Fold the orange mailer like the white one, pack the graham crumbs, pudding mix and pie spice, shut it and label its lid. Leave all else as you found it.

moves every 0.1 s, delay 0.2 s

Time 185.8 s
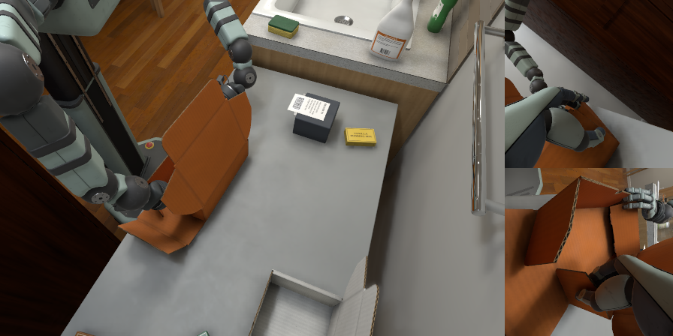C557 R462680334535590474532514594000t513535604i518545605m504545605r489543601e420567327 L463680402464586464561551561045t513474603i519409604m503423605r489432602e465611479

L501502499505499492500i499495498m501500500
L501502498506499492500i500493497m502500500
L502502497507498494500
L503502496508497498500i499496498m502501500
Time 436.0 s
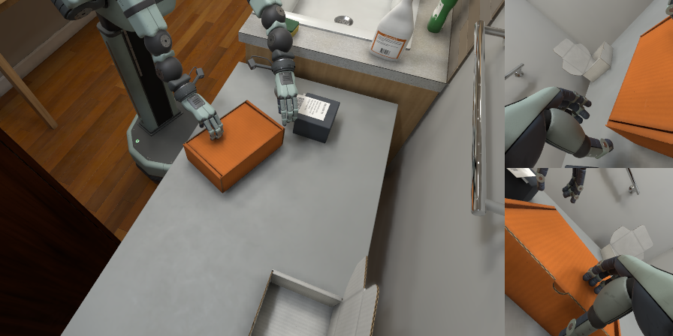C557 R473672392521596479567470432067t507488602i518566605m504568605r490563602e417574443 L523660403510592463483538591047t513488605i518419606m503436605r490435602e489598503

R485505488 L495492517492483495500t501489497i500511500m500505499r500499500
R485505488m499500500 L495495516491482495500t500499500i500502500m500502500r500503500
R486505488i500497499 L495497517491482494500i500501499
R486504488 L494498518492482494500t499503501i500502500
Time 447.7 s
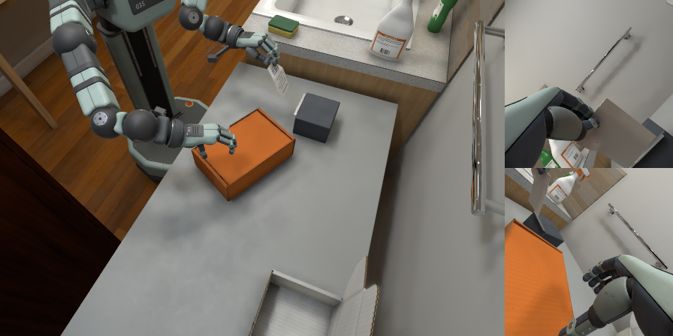C557 R483654364542590505590457512062t508491603i518564605m503566605r490562602e398610407 L514643428567564461444577531000t513459602i517451605m504452605r489457600e469585495

Rt502506501i500494500m500495500r500494500 L488495470500509500500e502503499
Rt501505500i500494500m500494500r500494500 L488495469500509500500e509507500
Ri500493500m500495500r500494500 L489497470500509500500e512510500
Rt500503500i500494500m500495500r500494500 L488499470500510500500e511511500
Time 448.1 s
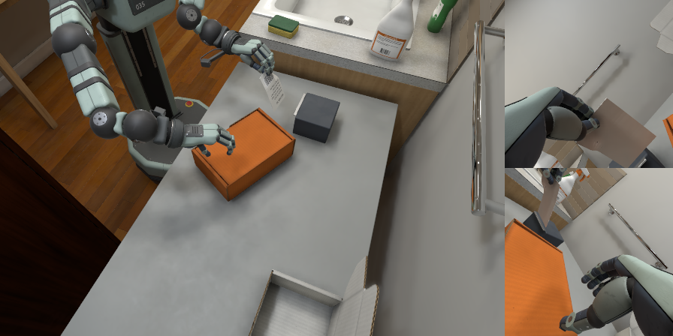C557 R482654364542590505590457512045t513501605i518558606m503560605r490554602e398610407 L508641414561564453449577539000t513459602i517452605m504452605r489457600e469586494

Rt500505500i500493500m500495500r500494500 L489499471499510500500e510512499
Rt500505500i500493500m500495500r500494500 L489500472499509500500e508513497
Rt500505500i500493500m500494500r500494500 L489502472500509500500e502513494
Rt500506500i500493500m500494500r500495499 L489503471500509500500e500515493
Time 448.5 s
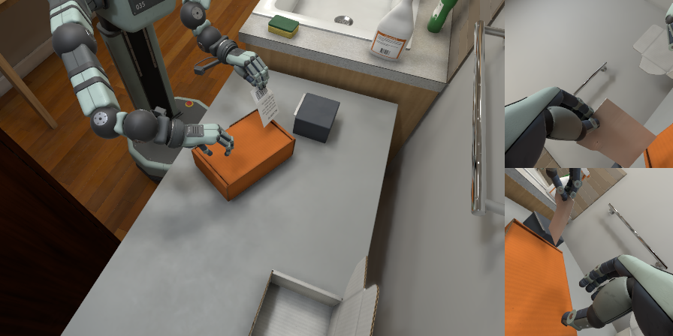C557 R482654364542590505590457512033t513506605i518550606m503553605r490547603e398610407 L503641399554564445455577545000t513459602i517452605m504452605r489457600e473591494

Rt500508500i500494499m500494500 L488504471500510500500e500518492
Rt500508500m500494500 L489504470500510500500e500521492
Rt500509500m500494500 L490503472500509500500e499523492
Rt500509500 L493501485499505500500t502480489i500518492e499516495
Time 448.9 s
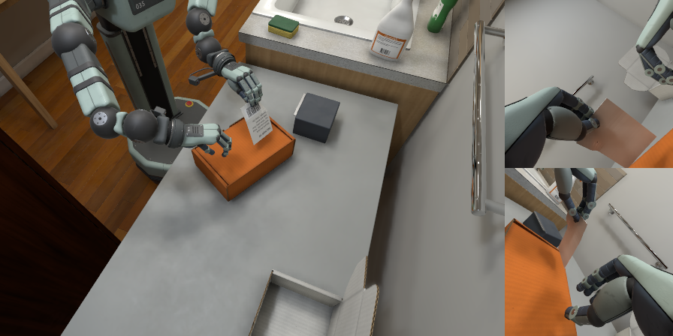C557 R482654364542590505590457512020t513513605i518543606m503547606r490542602e398610407 L499643387547564439461577551000t513459602i517452605m504452605r489457600e473598491

Rt500509499 L497500497499502500500
Rt500509499
Rt500507500
Rt500505500
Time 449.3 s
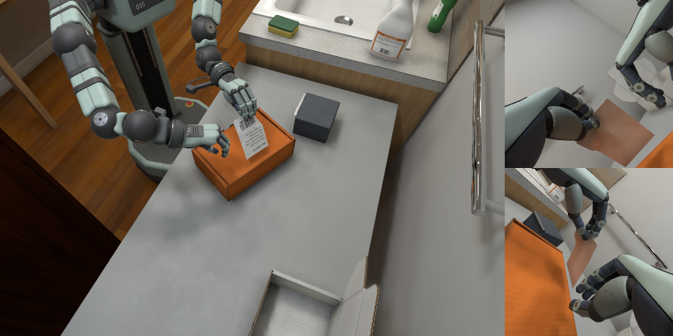C557 R482654364542590505590457512006t513523604i518542605m503542606r490542602e398610407 L496643380543564436464577553000t513459602i516452605m504452604r489457600e473602489

Rt500505500
Rt500505500
R499499502t500505500
Rt500505500 L500499502
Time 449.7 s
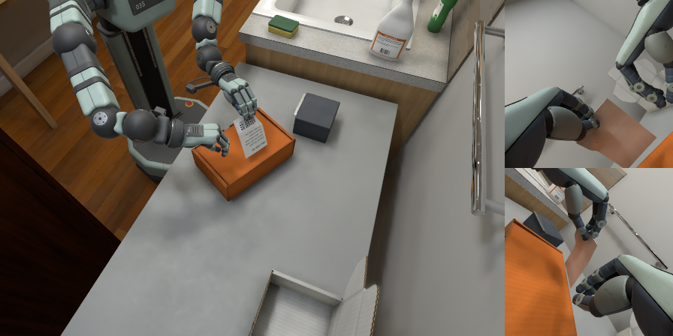C557 R482654364542590505590457512000t513530604i518542605m503542606r490542602e398610407 L496643380543564436464577553000t513459602i516452605m504452604r489457600e473602489

Rt500505500
Rt500504498i500497499m500498499
Rt501513495i499491497m501496498
Rt500506498i499495499m500498499 L500502502
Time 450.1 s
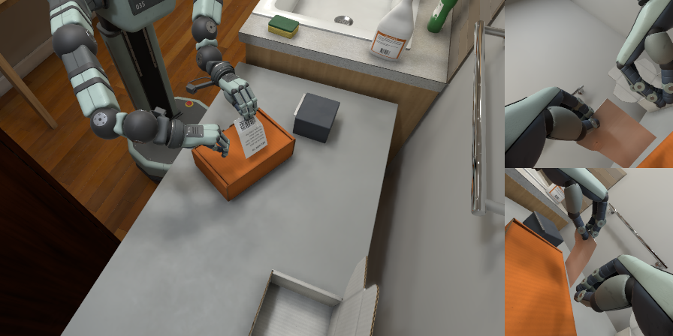C557 R482654364542590505590457512000t513534605i518543605m503542605r490542602e398611407 L496643380543564436464577553000t513459602i516452605m504452604r489457600e473602489

Rt500503499i500497499 L500507502
Ri500497499 L501511501e502513498
L501511501500501500500e505514499
L499510503e505511500
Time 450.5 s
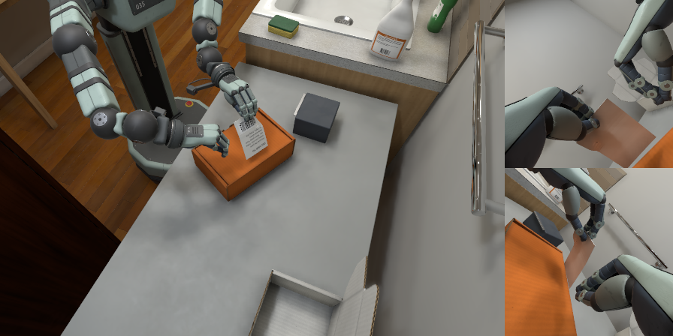C557 R482654364542590505590457512000t512534604i518541605m503541605r490542602e398611407 L496646380543564436464577553000t513459602i516452605m504452604r489457600e473604489

R499499504 L495508507e502505499
L493507510t501481490i500518491e501501500
L493506510e502501501
L493507509
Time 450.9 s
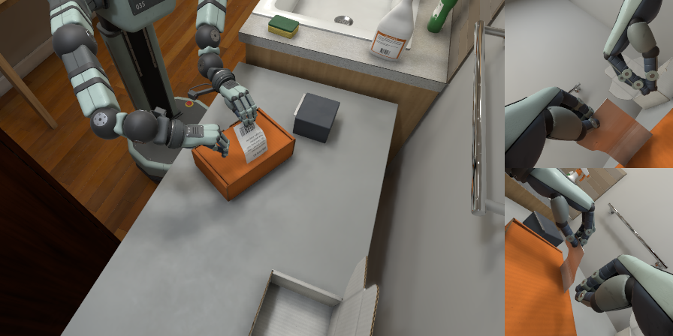C557 R482654364542590505590457512000t512534604i518541605m503541605r490542602e398611407 L495651382542564436465577553000t513459602i517452605m504452604r489457600e475605490

L493508509
L493509509i498516492
L493509508
L494509508
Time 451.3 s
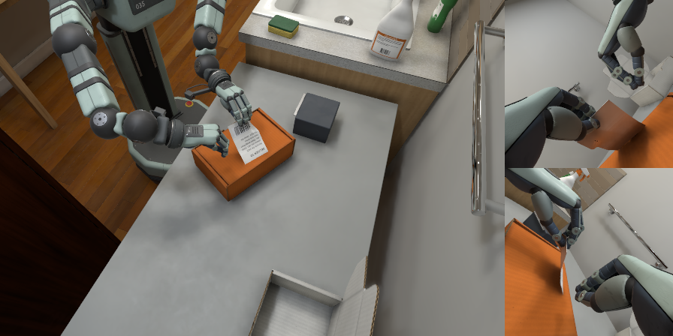C557 R482654364542590505590457512000t512534604i518541605m503541605r490542602e398611407 L492654385542564436465577553000t513459603i519453605m504451605r489457600e476606490

L495510507
R505501507t501503499 L495510507t503480489i500517491
R514504513i500499500 L495511506
R521506518 L496512506
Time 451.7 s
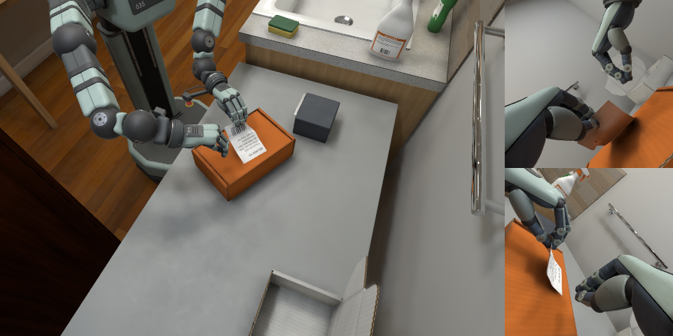C557 R483654365542590505590457512000t512534604i518541605m503540605r490542602e399611407 L489659388542564435465577553000t512459603i517452604m504452605r489457600e476607490

R523507520 L497511505
R522508519i500498499 L496511504
R519508517 L496511504
R516514515 L497509503
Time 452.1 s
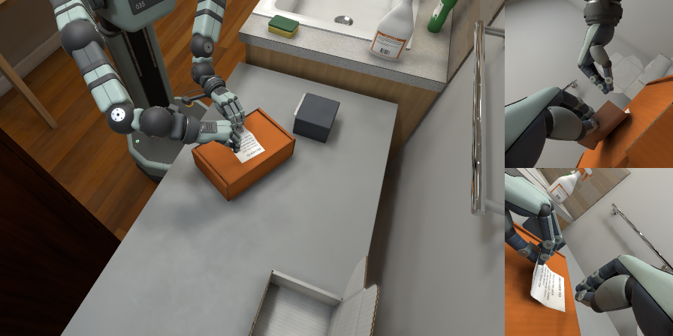C557 R492657371542590505590457512000t512534604i518542606m503540605r490542602e405610410 L488664389542564436465577553000t512459603i517452604m504452605r489457600e476610489

R513521512t500503499 L499505503
R508520509i499497499 Lt502481490r501503499
R503513505
R500507503t501504499
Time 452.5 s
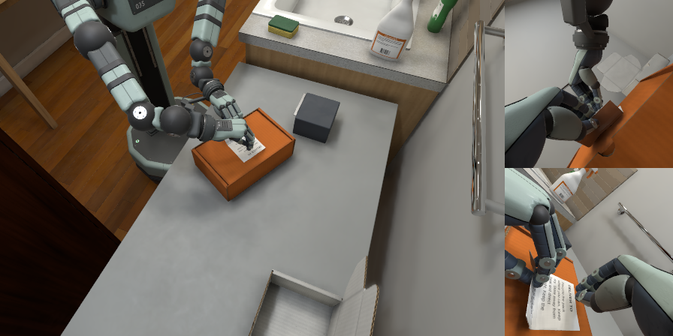C557 R499665376542591505590457512000t512534604i518542605m503540605r490542602e409615412 L487667390542563435465577553000t513459602i517452604m504451604r489455601e476611489

R499506502
R500506502
R500507502t501508497i499494498m501499499
R500508503t502518492i499488495m501495497 Lm499508497r501504498
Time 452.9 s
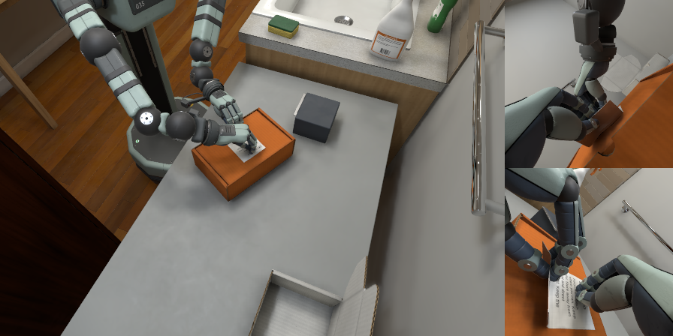C557 R499668376543590505589457512000t513535604i518543606m503541605r490542602e409618412 L487667390542563435465577553000t513459603i517452604m504451604r490455601e476611489

Rt504526485i498481491m501492495
R500506503t504524486i498482491
Lm501506497
Ri498484492
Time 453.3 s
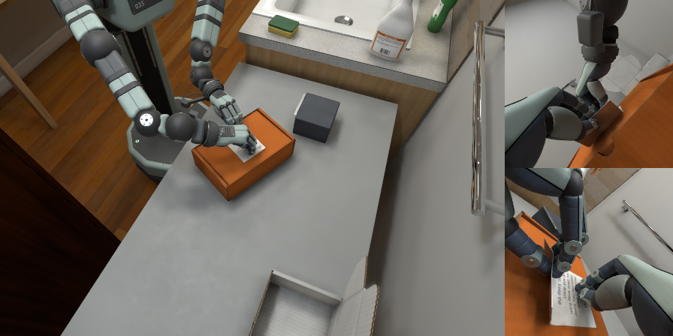C557 R499669376543590505589457512000t512541602i518541605m504540604r490542602e409619412 L487667390542563435465577553000t513459603i517452604m502452605r490456601e476611489

Ri498483491 L501501501t501490496i500509497m500503499r500502499
Rt505522487 L501499501t499500500i500501500m499500500r500501500
Lt500501500i500499500r500499500
L501499501m500499500
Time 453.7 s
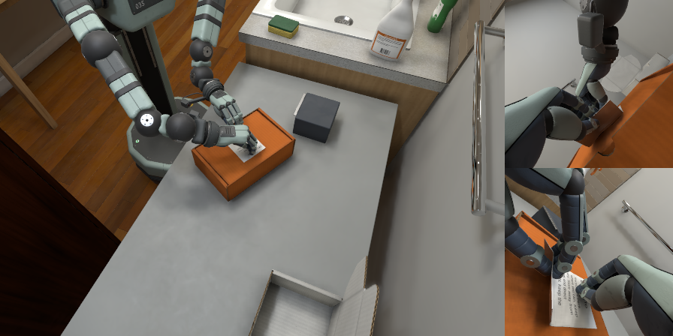C557 R500669376543590505589457512000t512541602i518541605m504540604r490542602e409619412 L487667390542564435465577553000t513460603i517451605m502451605r490455601e476611489

Ri497484492 L500499502t500501500i500500499r500499500
Lt500502500i500499500m500499500r500499500
Rm500493497 L500498502t500506500i500495500m500496500r500496500
Lt500515501i500491501m500493500r500491500
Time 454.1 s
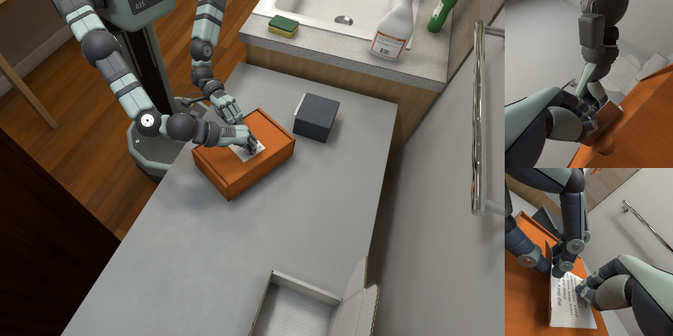C557 R500669376543590505589457512000t512541602i518540605m504540604r490542602e409619412 L487667390542564436465577553000t513462603i517450604m502450605r490453602e476611489

Rt504519489i498487493m499494497 L498498503t500516500i500493500m501495500
Rt502511494i499492496m498497499 L496498506t501515500i500497500m501498500
Rt501503498i500497499m499499501 L494498508t500510499
Rt500496500i501502500m500502502 L493498508i500502500
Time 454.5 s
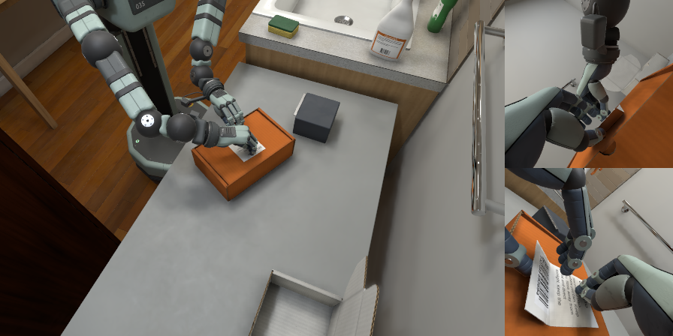C557 R500669376543590505589457512000t512541601i520539604m503540603r490542602e409619412 L486666391542564436465577553024t513480604i517442605m503444605r490445602e476611489

L493498508
Rt499497500 L494499508t500502500
Rt500503499i499498499m500501501 L494499508t500500501
Rt502514494i498492496m500498499 L493499508t500499501
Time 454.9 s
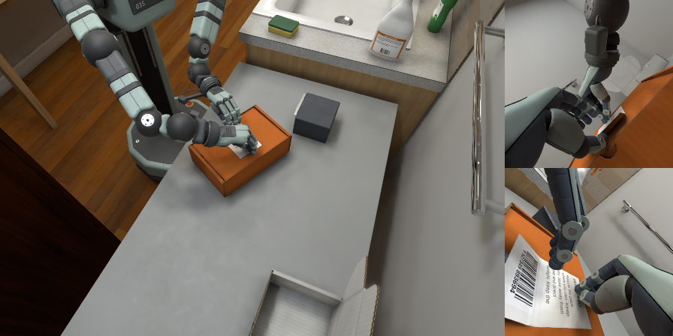C557 R500669376543590505589457513000t511538601i519540605m503539603r490542602e409618412 L484666394542564435465577553025t512482603i517444605m503444605r490444602e477610490

Rt504524488i498486493m501494498 L496499506t500496501
Ri497487493m501494497 Lt500495500
hold
Rt506521489i499487493m501493497 Lt500497500
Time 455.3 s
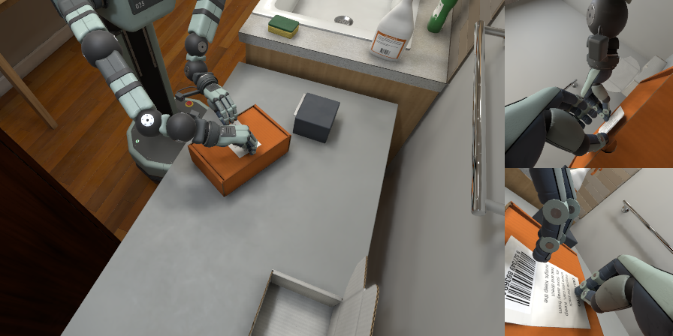C557 R499669377543590505589457512000t511542601i517537604m502540604r490542602e409619412 L482666396542564435465577553021t512478604i517444605m503444605r490444602e478609491

hold
hold
Rt506520488
Rt504513493i499491496m502495499 L500500500
Rt502505497i500496498m502498500
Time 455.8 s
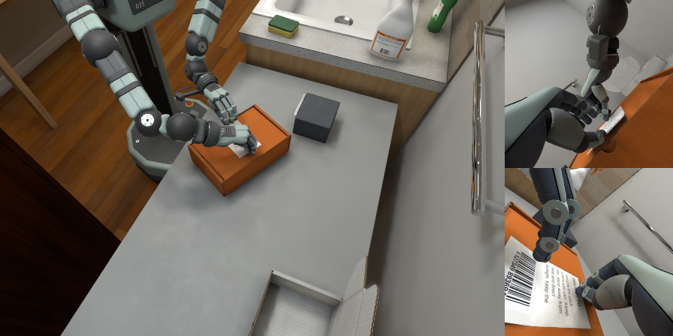C557 R500669377543590505589457512000t511543601i517538604m502540604r489542602e409619412 L482666396542564436465577553020t513477604i517444605m503444605r490444602e478609491

Rt501497500i501500500m501500501
Rt500495501i502502501m500500501 L501500501
Rt499496500
Ri501502501m500501501 L500498501t500503500i500498500m500498500r500497500
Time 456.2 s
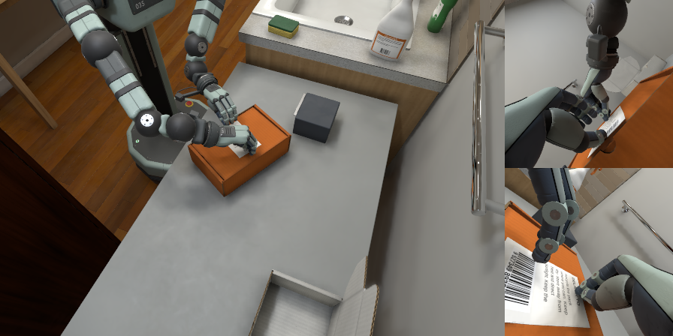C557 R500669376543590505589457512000t511540601i518538604m503540604r490542602e409619412 L482666396542564436465577553020t513477604i517444605m503444605r490444602e478610490

L500491501t500506500i500494500m500494500r500494500
R498503503i501502500m499502501 L501485502t500509500i500491500m500491500r500491500
R498497503 L502482504t500511500i500489500m500489500r500489500
R498490504t498496501i501502501 L505481508501501501500t500512500i500489500m500489500r500489500
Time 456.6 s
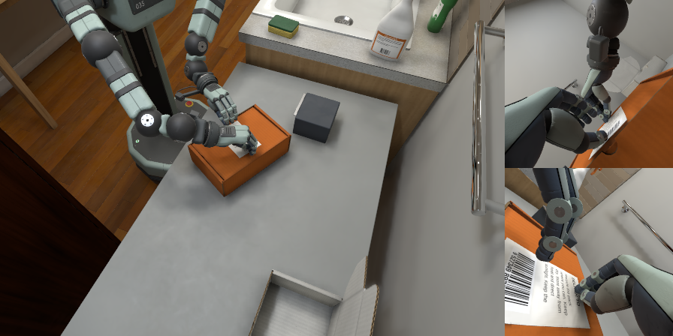C557 R500669376543590505589457512000t511540601i519540605m503540604r490542602e409618412 L482663396542564435465577553030t513482604i517439605m503439605r490439602e479608491

R495489508t498496500 L513480518504504502500t500512500i500489500m500489500r500489500
R491492513i502503501 L521479529506507503500t500512500i500489500m500489500r500489500
R489495515 L524480534507509504500t500510500i500491500m500491500r500491500
R488498515m500502502 L526481535507509504500t500506500r500494500e514461538
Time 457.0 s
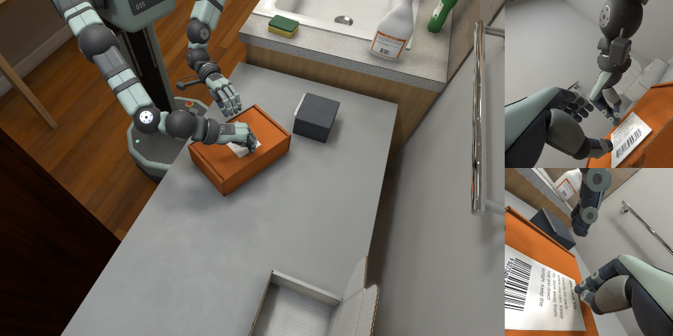C557 R498667378542590505590457512000t511539600i520540605m502540604r490542602e409609413 L487656401538567437466574558055t512494605i517427605m503427605r490426602e485596500

R487500515 L525482533507508503500e514469539
R488501514m500501501 L525482532508508503500
R492504509 L526481533508508504500
R496508505 L523483531506508504500
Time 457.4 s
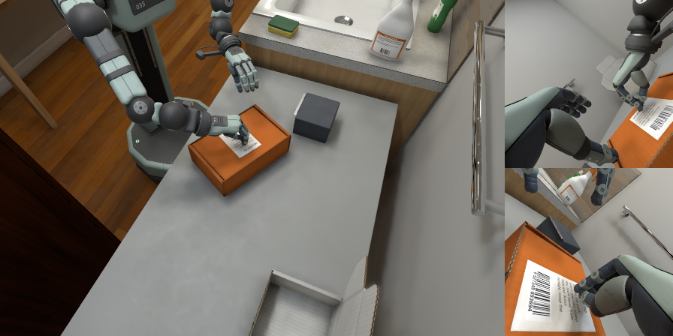C557 R492666384543590505590457512000t510537600i521540605m502542606r490542602e407600414 L499647418525577442471564571070t512502605i517420605m503420605r490419602e491580518

R498509503i499501501 L514490519504505502500
R498509503i499501500 L504497507
R498506501t499500501i499500500 L499499500500500500500
Ri499500500m501499500
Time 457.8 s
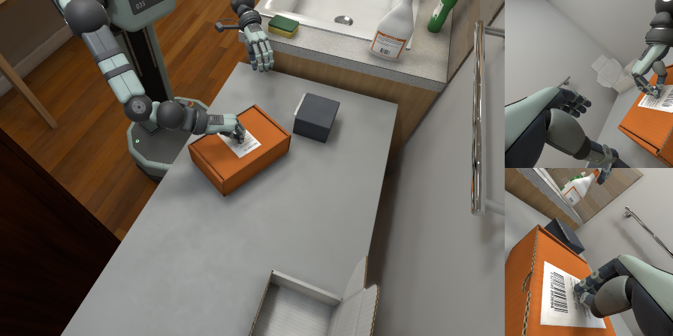C557 R492669386543590505590457512000t510536600i520541605m502542605r490542602e407601414 L506643427518582445474558577070t512502605i517420605m503420605r490419602e493575529

Rt499505499i499496499m501497499 L500500500
Rt500515494i498490496m501493497
R499503502t500508497i499494498m501495498
R498497502t499499500i498501500m501498499
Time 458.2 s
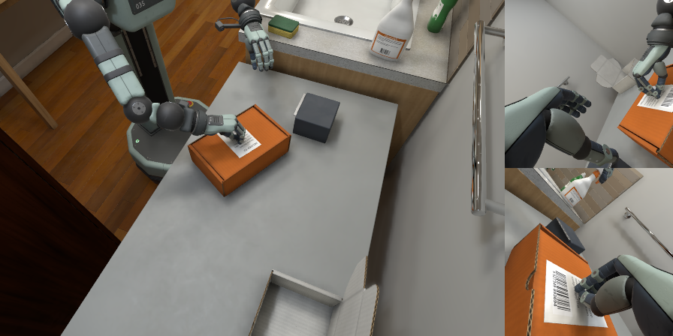C557 R491670386543590505589457513000t510538601i520540605m503543606r490542602e407601414 L505643426518582445474558577070t512502605i517420605m503420605r490419602e494575529

R498490503t499497501
R494489508i499503501m500497499
R489494513
R487497516
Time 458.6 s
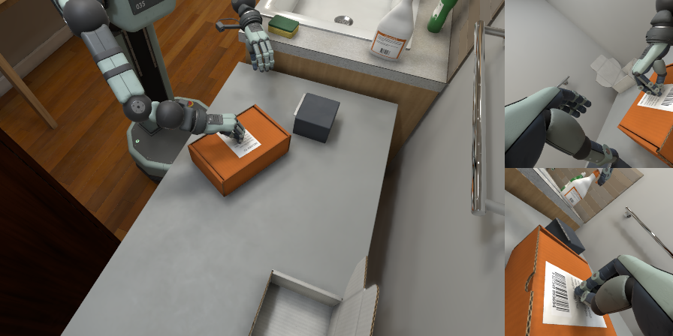C557 R490667387542590505590457512000t509537601i518537604m503543606r490542602e407597415 L506643426518582445474558577070t512502605i517420605m503420605r490419602e494575529

R488500516
R492504510
R496508504
R498510502
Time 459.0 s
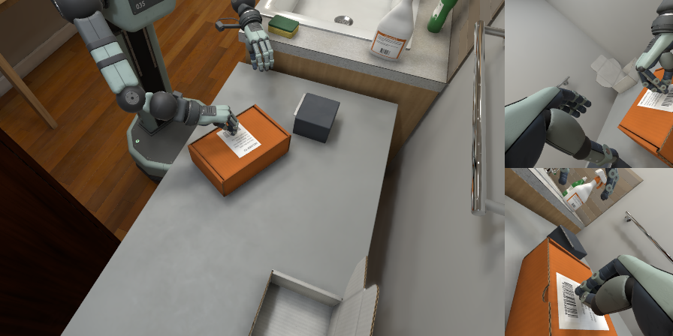C557 R486667393542590505590457512000t509537601i518538604m502543606r490542602e406591417 L505643426518582445474558577070t512502605i517420605m503420605r490419602e494575529

R498510502
R498506502
Rm501498499
Rt500499500
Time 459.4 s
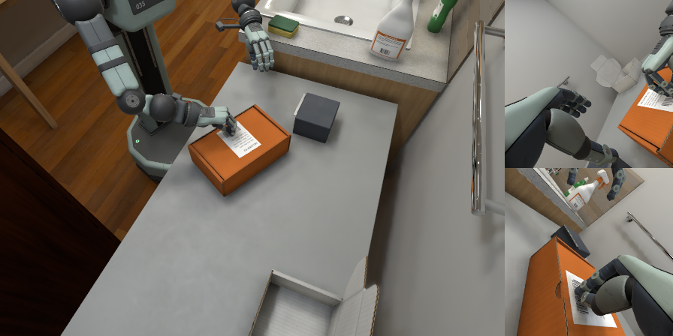C557 R485670393543590505589456513000t509537601i518538604m502543606r490542602e406593416 L505643426518581445474558577070t512502605i517420605m503420605r490419602e494575529

hold
R499504502t501499501i501502501m500498500r500500501
R499498502t501490503i501510503m499507502r499509503
R499490502t501474504i502528504m500524502r499521503
